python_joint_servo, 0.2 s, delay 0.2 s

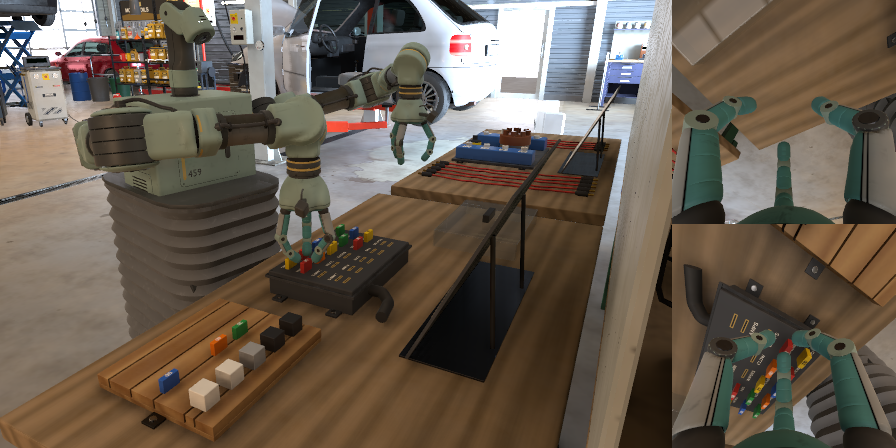R joints 101 21 -94 95 -115 109 25, 497 -58 962, 0 0 -100, -97 -25 0, 23, tips 0 -20 146, 16 10 146, -17 10 147. L joints 131 78 -108 113 -125 136 -92, 360 441 1041, 0 0 -100, 24 -97 0, 71, tips 0 43 146, 37 -22 146, -37 -22 146. Torso joints 305. Base. Camera 1135 -645 1334, -65 68 -34, 72 69 -1
right.servo_j([1.767, 0.364, -1.632, 1.658, -2.004, 1.899, 0.430])
right.gripper.move(0.023)
right.move_thumb(0.000, -0.020, 0.146)
right.move_index(0.016, 0.010, 0.146)
right.move_middle(-0.017, 0.010, 0.147)
left.servo_j([2.290, 1.365, -1.893, 1.964, -2.182, 2.376, -1.600])
left.gripper.move(0.071)
left.move_thumb(0.000, 0.043, 0.146)
left.move_index(0.037, -0.022, 0.146)
left.move_middle(-0.037, -0.022, 0.146)
torso.move(0.305)
base.move(0.000, 0.000, 0.000)

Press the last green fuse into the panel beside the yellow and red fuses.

right.servo_j([1.799, 0.620, -1.708, 1.677, -1.995, 1.882, 0.194])
right.gripper.move(0.024)
right.move_index(0.017, 0.010, 0.146)
left.servo_j([2.290, 1.365, -1.894, 1.963, -2.183, 2.376, -1.602])
left.move_index(0.038, -0.022, 0.146)
left.move_middle(-0.038, -0.022, 0.146)
